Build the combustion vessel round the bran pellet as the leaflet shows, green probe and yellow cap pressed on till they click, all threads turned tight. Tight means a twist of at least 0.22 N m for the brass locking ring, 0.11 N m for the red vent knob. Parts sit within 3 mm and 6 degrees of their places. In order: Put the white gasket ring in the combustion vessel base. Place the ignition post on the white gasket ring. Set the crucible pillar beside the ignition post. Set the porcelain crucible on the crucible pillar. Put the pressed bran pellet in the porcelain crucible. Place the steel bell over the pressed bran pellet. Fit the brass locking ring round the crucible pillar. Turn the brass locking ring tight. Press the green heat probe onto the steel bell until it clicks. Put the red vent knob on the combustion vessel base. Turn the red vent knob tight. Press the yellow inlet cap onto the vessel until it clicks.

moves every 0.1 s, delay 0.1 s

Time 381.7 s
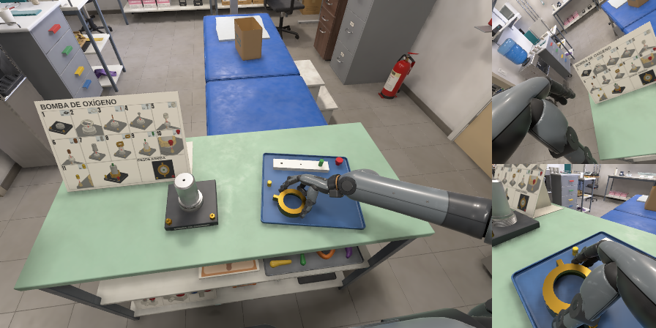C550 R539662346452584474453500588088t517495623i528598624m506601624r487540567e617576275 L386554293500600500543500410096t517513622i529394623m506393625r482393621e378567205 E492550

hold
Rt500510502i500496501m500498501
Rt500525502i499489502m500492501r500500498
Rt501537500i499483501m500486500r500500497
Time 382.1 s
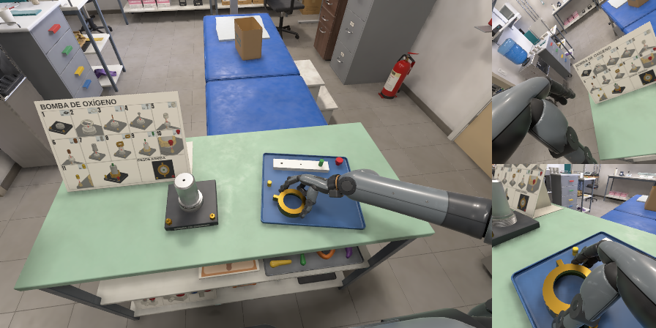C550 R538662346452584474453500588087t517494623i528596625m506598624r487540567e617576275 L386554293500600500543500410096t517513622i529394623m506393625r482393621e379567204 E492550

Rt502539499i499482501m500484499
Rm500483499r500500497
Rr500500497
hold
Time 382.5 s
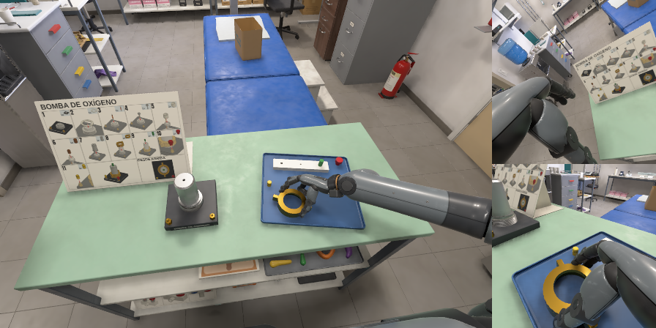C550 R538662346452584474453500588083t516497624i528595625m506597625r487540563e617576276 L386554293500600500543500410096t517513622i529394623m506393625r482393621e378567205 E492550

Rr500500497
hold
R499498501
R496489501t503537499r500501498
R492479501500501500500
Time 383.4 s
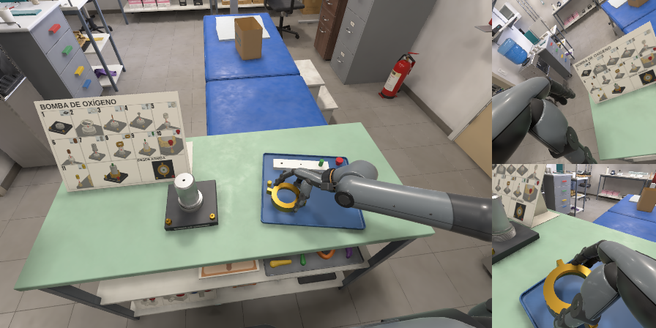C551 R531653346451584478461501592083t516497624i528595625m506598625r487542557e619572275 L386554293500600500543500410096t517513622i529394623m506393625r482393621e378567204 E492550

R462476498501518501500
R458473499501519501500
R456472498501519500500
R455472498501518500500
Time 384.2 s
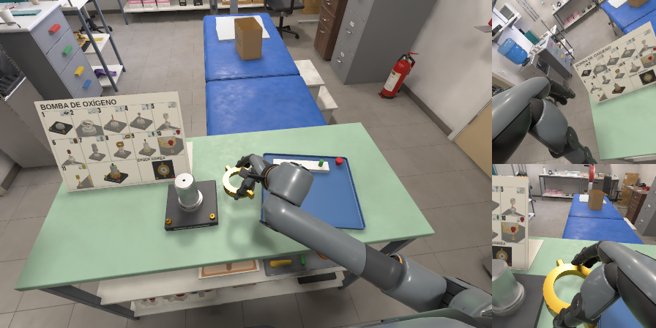C551 R494632345446584507514501599083t516497624i528595625m506598625r487542557e591611264 L386554293500600500543500410096t517513622i529394623m506393625r482393621e378567204 E492550

R453472497501517500500
R453473497500517500500t505537499r500501499e440505523
R455475496500517500500e446495531
R459477496500517500500e454486536
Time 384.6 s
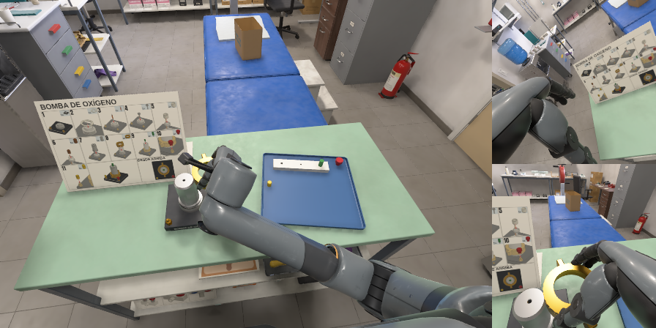C551 R474621345450584521540501592083t517497624i528595625m506597625r486543557e566617273 L386554293500600500543500410096t517513622i529394623m506393625r482393621e379567204 E492550

R466483498500515500500e460484529
R472490498500512500500e464488515
R480501498500507500500
R488513498
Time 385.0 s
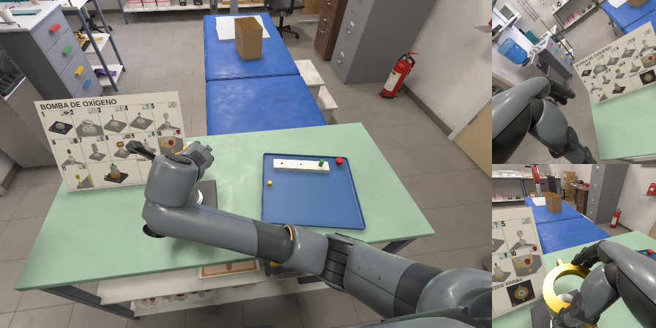C551 R460616344456584531558500581083t517497624i528595625m506597625r486543556e547612284 L386554293500600500543500410096t517513622i529394623m506393625r482393621e379567204 E492550

R495519499
R499516499
R501509499
R501503499
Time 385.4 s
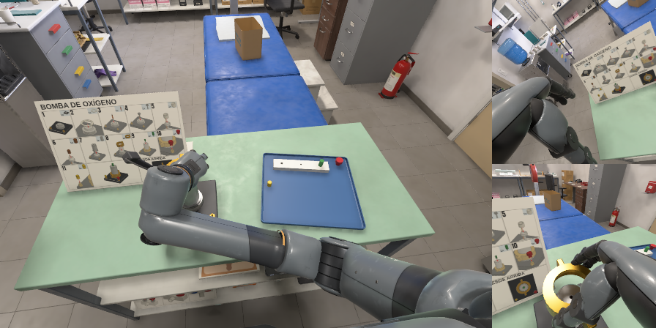C551 R457623344456584531559501581083t517497624i528595625m506597625r486543556e545612283 L386554293500600500543500410096t517513622i529394623m506393625r482393621e379567204 E492550

hold
hold
hold
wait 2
R501497499
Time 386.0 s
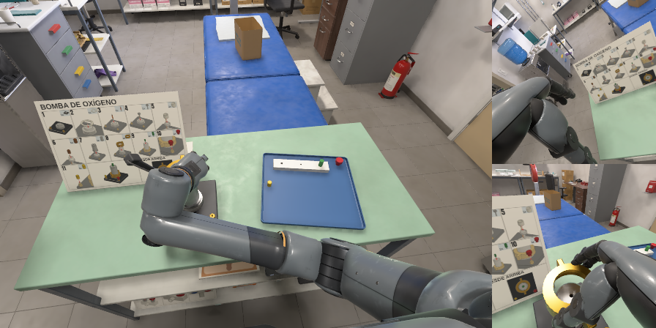C551 R457624344456584531559501581083t518497624i528595625m506597625r486543556e545612282 L386554293500600500543500410096t517513622i529394623m506393625r482393621e379567204 E492550

R501497499501501500500
hold
R501498499500500500500
hold
hold
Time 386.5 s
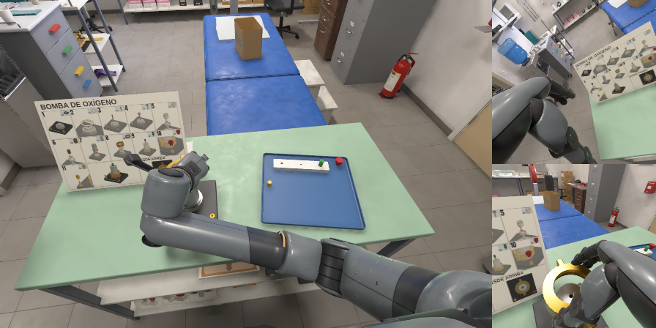C551 R458624344456584532559500581083t518497624i528595625m506597625r486543556e545612282 L386554293500600500543500410096t517513622i529394623m506393625r482393621e379567204 E492550

R500500499
R500503499500500499500
R500505499
R501505500
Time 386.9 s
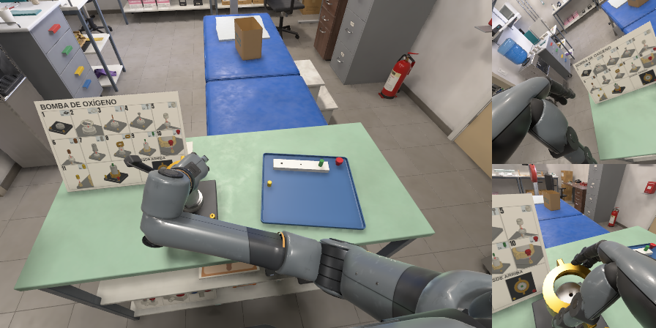C551 R458625344457584532559500581083t518497624i528595625m506597625r486543556e545612282 L386554293500600500543500410096t517513622i529394623m506393625r482393621e379567204 E492550

R501508500
R501511499e503501500
R501510498e503500501
R501507499
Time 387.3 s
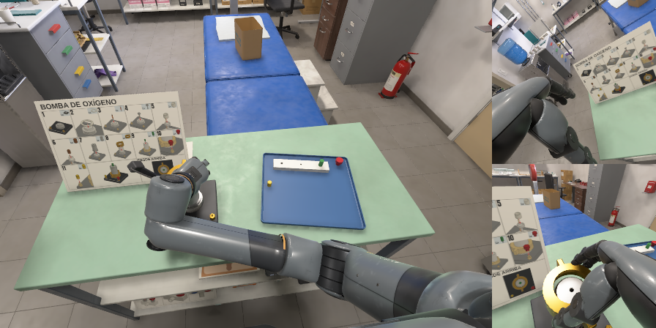C551 R457630344457585532559500581083t517497624i528595625m506597625r486543556e546613282 L386554293500600500543500410096t517513622i529394623m506393625r482393621e379567204 E492550

R501506500
R501506499
R501508499
R501512499
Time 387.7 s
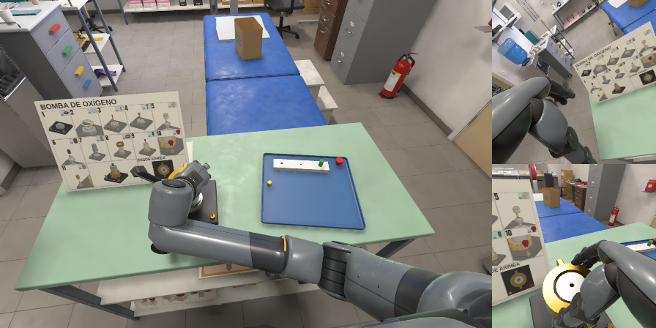C551 R458633344457584532559500581083t518497624i528595625m506597625r486543556e547613281 L386554293500600500543500410096t517513622i529394623m506393625r482393621e379567204 E492550

R501517499t502537499
R501519499500500500500
R501520499
R500519499
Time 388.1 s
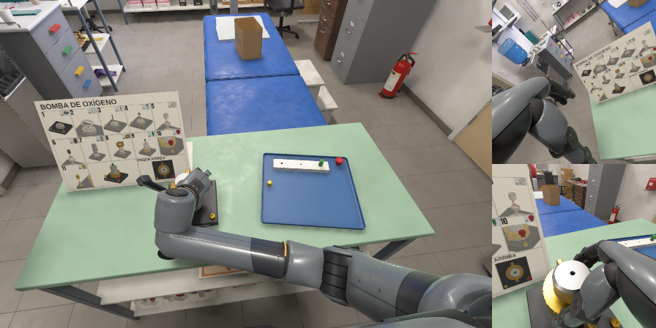C551 R458642344457585532559500581083t516497624i528595625m506598625r486543556e547614280 L386554293500600500543500410096t517513622i529394623m506393625r482393621e379567204 E492550

R501516499e501500500
R501512499e501500501
R501509500t505537499
R501507499
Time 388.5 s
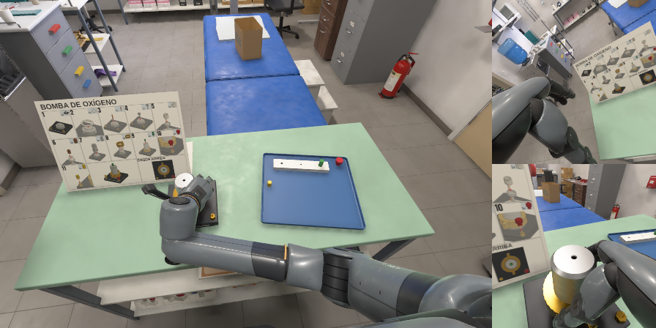C551 R458649344457585532559500581083t516497624i528595625m506598625r486543556e548615279 L386554293500600500543500410096t517513622i529394623m506393625r482393621e379567204 E492550

R500504499
R500503499
hold
hold
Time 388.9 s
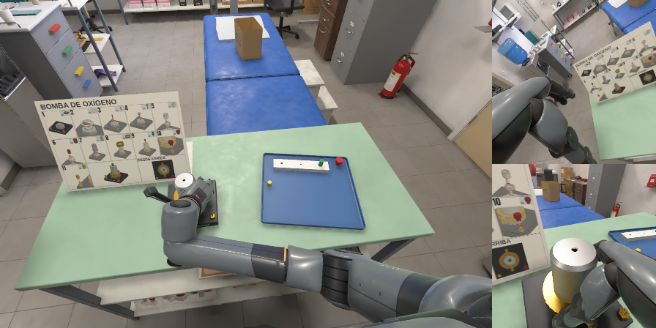C550 R458652345457584532559500581083t517497624i528595625m506598625r486543556e548615279 L386554293500600500543500410096t517513622i529394623m506393625r482393621e379567204 E492550

hold
R500499499500506500500
R500499498500512500500
R499499498500515500500
R499499498500515500500e480494503
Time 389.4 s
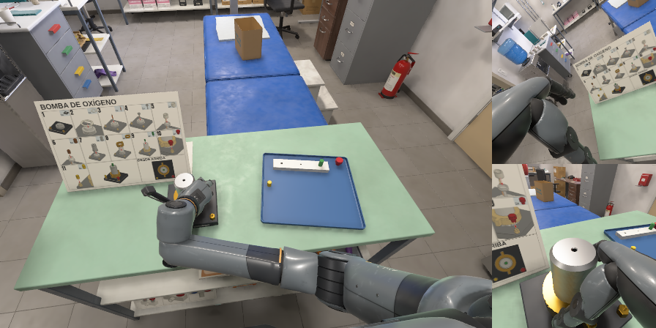C551 R457652344460585535566500575083t517497624i528595625m506597625r486543556e544615277 L386554293500600500543500410096t517513622i529394623m506393625r482393621e378567204 E492550

R499499498500514500500e483491509
R499499498499514500500e483491509
R499499498499514500500e481491508
R499499498500514500500e482490507
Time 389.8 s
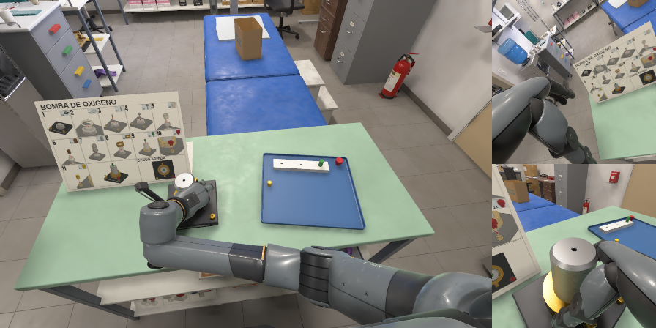C551 R457652344469585543581500559083t518497624i528596625m506598625r486543556e536612279 L386554293500600500543500410096t517513622i529394623m506393625r482393621e379567204 E492550

R499499499500509500500
R500498499
Rt502536499i499482501
hold
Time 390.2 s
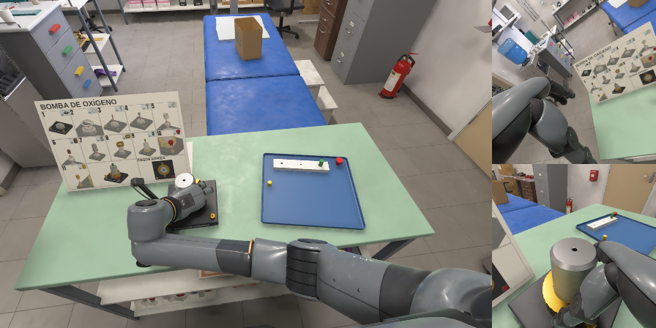C551 R457652344475585547588500548083t518497624i528596625m506598625r486543556e531609281 L386554293500600500543500410096t517513622i529394623m506393625r482393621e379567204 E492550

R500500499t501527500i499486501m499487500
Rt500509501i500495501m500496500
Rt500499500i500501500m500501500
Rt500499500i500501500m500501500
Rt500498500i500501500m500501500
Rt500498500i500502500m500502500
Rt500495499i500503500m500505500r500499502
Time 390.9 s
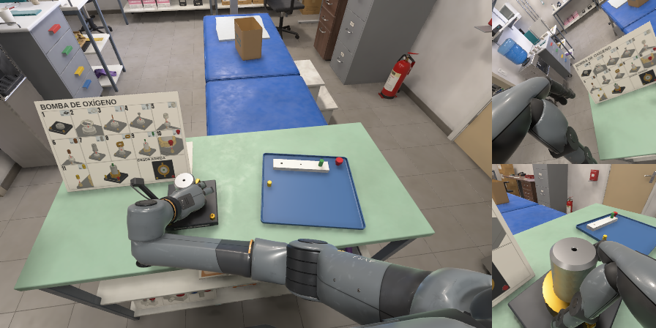C550 R457652344475585547588500548089t518494624i528599624m506600625r486543556e531609281 L386554293500600500543500410096t517513622i529394623m506393625r482393621e379567204 E492550

Rt500494499i500504500m500507500r500499505
Ri500504500m500504500r500499505
Ri500503499r500499505
Rt499499500r500499505
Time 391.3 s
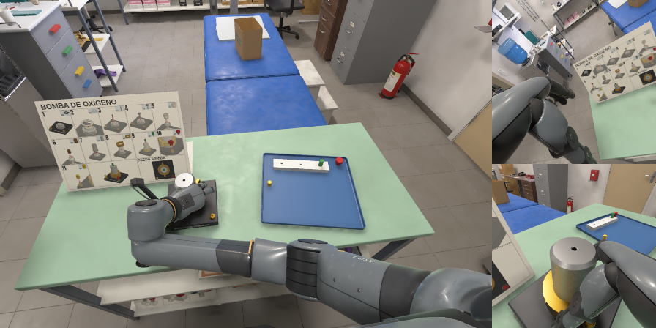C550 R457652344475585547588500548096t517488622i529604624m506606625r487542561e531609281 L386554293500600500543500410096t517513622i529394623m506393625r482393621e379567204 E492550

Rr500499504
Ri500504499r500499503
hold
Ri500505498
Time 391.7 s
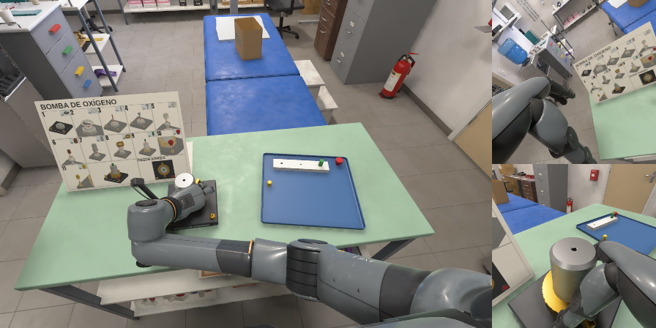C550 R457652344475585547588500548096t517488622i529603625m506606625r487540566e531609281 L386554293500600500543500410096t517513622i529394623m506393625r482393621e379567204 E492550

Ri500502499
hold
hold
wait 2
R500501501i501505498
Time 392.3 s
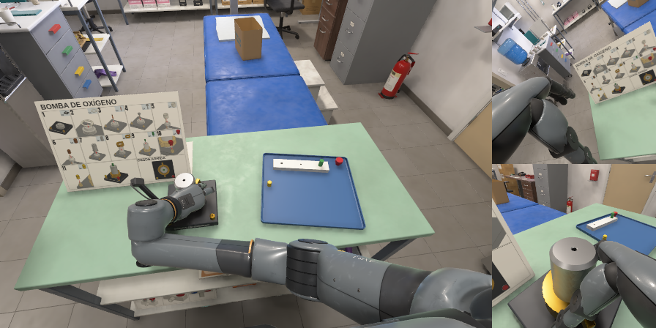C550 R457652344475585547588500548096t517488622i529602625m506606625r487540566e531609281 L386554293500600500543500410096t517513622i529394623m506393625r482393621e379567204 E492550

hold
Ri501506498
Ri500504499
Ri500502499
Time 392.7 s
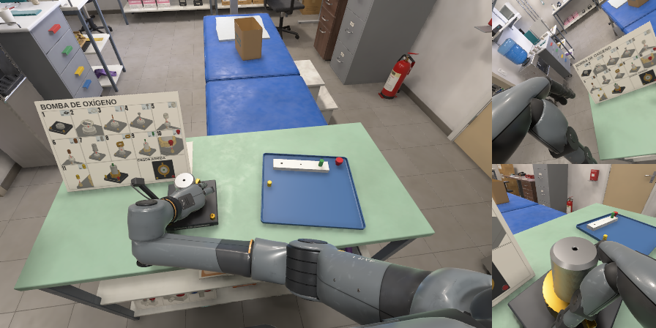C550 R457652344475585547588500548096t517488622i529605624m506606625r487540566e531609281 L386554293500600500543500410096t517513622i529394623m506393625r482393621e379567204 E492550

R500499498
R503495489e508501505
R506492479e515500509
R508490475e515500508
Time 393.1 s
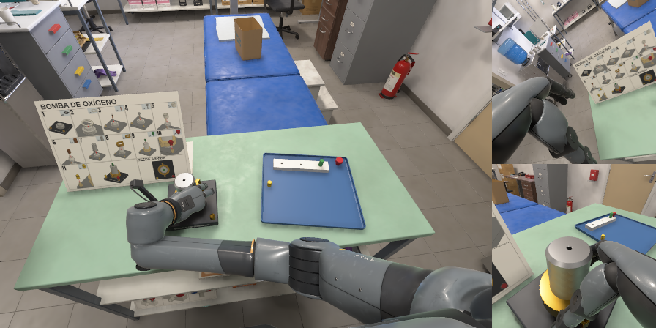C550 R458651341475585547588500548096t517488622i529605623m506606625r487540566e532609282 L386554293500600500543500410096t517513622i529394623m506393625r482393621e379567204 E492550

R507491476e512503501
R505493482e507506495
R503496488e503506492
R502498494
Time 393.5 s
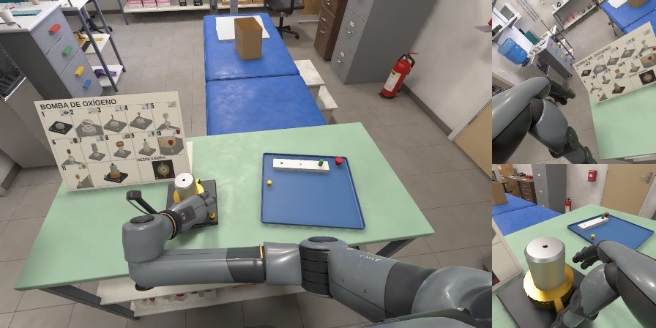C550 R460647332475585547588500548096t517488622i529605623m506606625r487540566e537611283 L386554293500600500543500410096t517513622i529394623m506393625r482393621e378567205 E492550

hold
hold
Rt501500500i500498501
Rt518511503i501505498m500503500r500500502
Rt548538497i502520490m500516497r500499515
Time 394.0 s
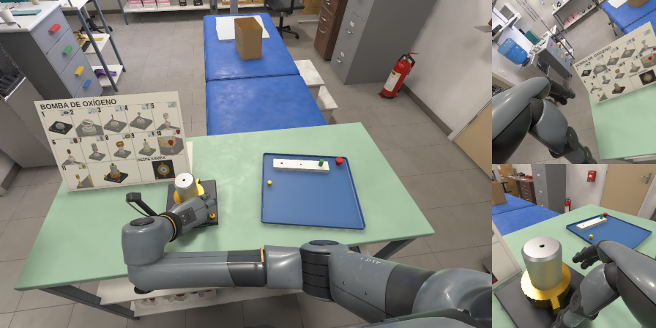C550 R461647331475585547588500548096t518488622i529605624m506606625r487540566e538611281 L386554293500600500543500410096t517513622i529394623m506393625r482393621e378567205 E492550

Rt559568480i503528483m500530490r499525546
Rt538586460i503530477m500538481r494576546
R500500500t497581454i502519483m500526485r492597517
Rt477564466m500513489r492580483
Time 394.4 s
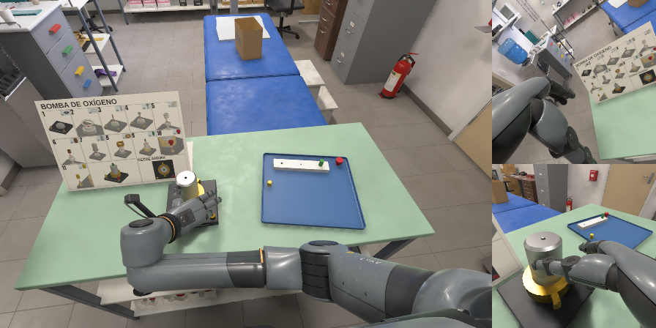C550 R460647330474585546587500550076t588546601i532635606m506642611r484586621e538612282 L386554293500600500543500410096t517513622i529394623m506393625r482393621e379567205 E492550

Rt478541484i500503496m500507493r497529486 L503499503
R508501506t485508502i500498502m500496503r499506495 L507499507
Rt492493512i498487512m500450522r503474516
R498500498t483488516i498480516m500402503r507423509 L498500497
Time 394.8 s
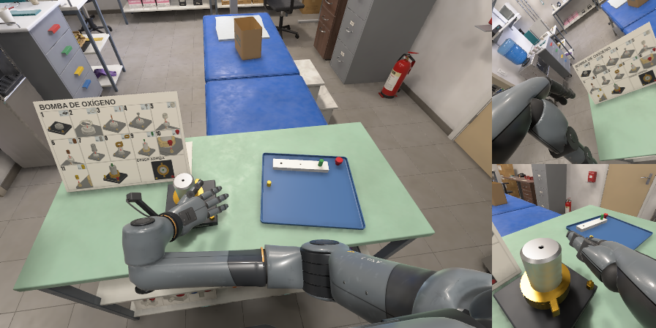C551 R461647331475585546588500548030t567596578i533640600m506647608r479637604e537611281 L386554293500600500543500410096t517513622i529394623m506393625r482393621e377566204 E492550

R495499497t475484514i497478516m500403460r508403470
R497499498t477486508i498484509m500442443r505430444 L497500497
Rt485493502i499490505m500485458r501475449 L501500500
Rt495496501i499493503
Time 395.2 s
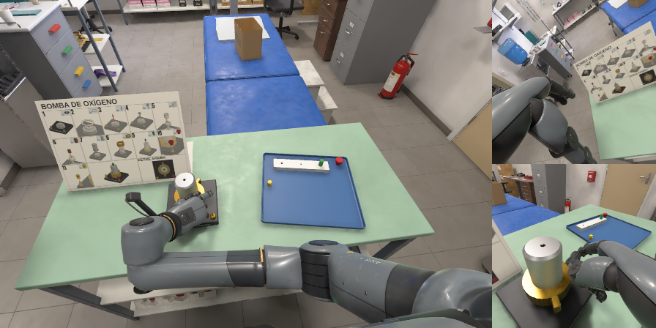C550 R461647331475585547588500548000t540580594i530615618m506540575r487537573e538611282 L386554293500600500543500410096t517513622i529394623m506393625r482393621e379567205 E492550

Rt497498502m500500494r500501492
R500498500t499498501 L500500500
R500484499t499499500
R501470499500499500500
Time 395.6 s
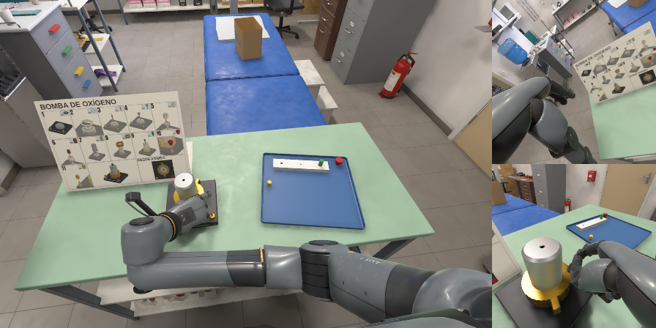C550 R461646331475585546588500548000t536578595i530610621m506540565r487537560e537611282 L386554293500600500543500410096t517513622i529394623m506393625r482393621e379567205 E492550

R503469496500495498500
R506475494499491496500e508502499
R505484495498487494500e512503499
R503491497498484494500
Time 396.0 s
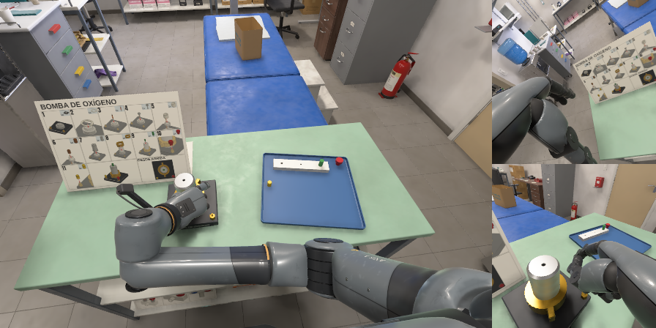C551 R462634329474586543583497556000t536577595i530610621m506540565r487538559e539611282 L386554293500600500543500410096t517513622i529394623m506393625r482393621e378567204 E492550

R502494498498483493500
R503494498498482493500
R503494497498482493500
R503494497498482493500
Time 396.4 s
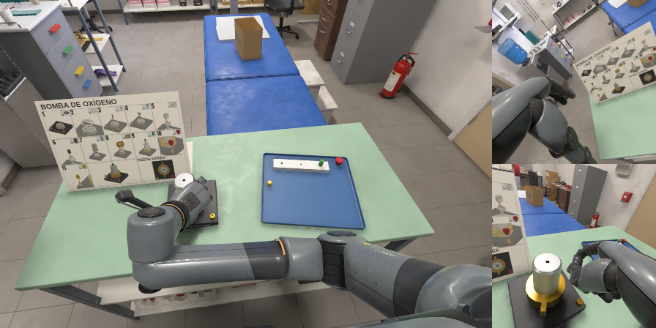C550 R464631328473590533564491576000t536577595i530610621m506540565r487538559e546611286 L386554293500600500543500410096t517513622i529394623m506393625r482393621e379567204 E492550

R503494497497483493500
R503494496497483493500e516492513
R503494496498482493500
R503494497498482493500
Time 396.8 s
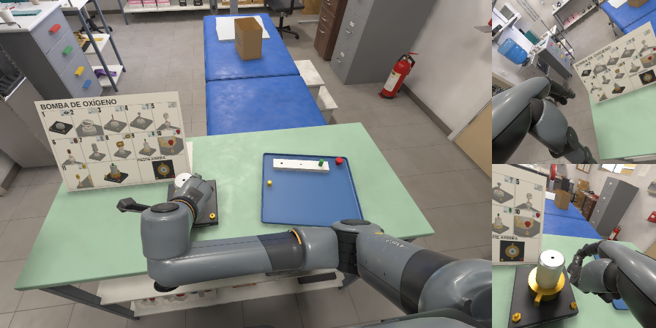C550 R465629326475594523541489591000t536577595i530610621m506540565r487538559e553608291 L386554293500600500543500410096t517513622i529394623m506393625r482393621e379567205 E492550

R504494496497483493500
R504494496497483493500
R503495496497482493500
R502496496498482494500e514488510
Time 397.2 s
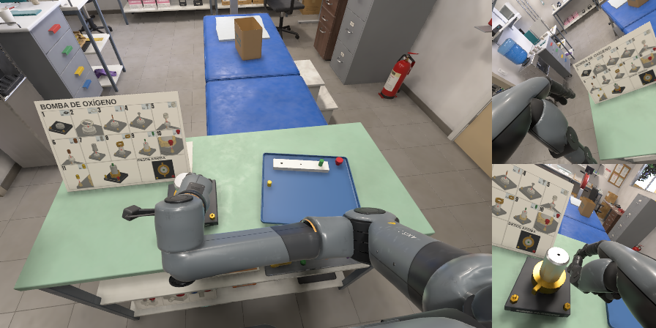C550 R466626324481597513514489598000t536577595i530610621m506540565r487538559e559605295 L386554293500600500543500410096t517513622i529394623m506393625r482393621e378567205 E492550

R502496497498483494500
R503498497497483493500
R503498497497482493500
R502498497498482493500
